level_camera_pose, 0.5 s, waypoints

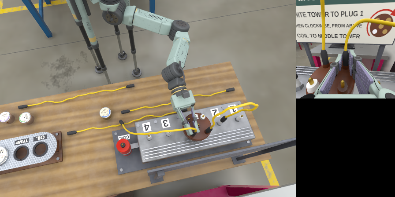R 165 780 194, 29 13 -95, -96 0 -29, 17. Base. Camera 1022, -1 92 38, 100 1 0
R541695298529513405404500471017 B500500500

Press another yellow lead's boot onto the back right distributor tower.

R541695298529517406404500471028
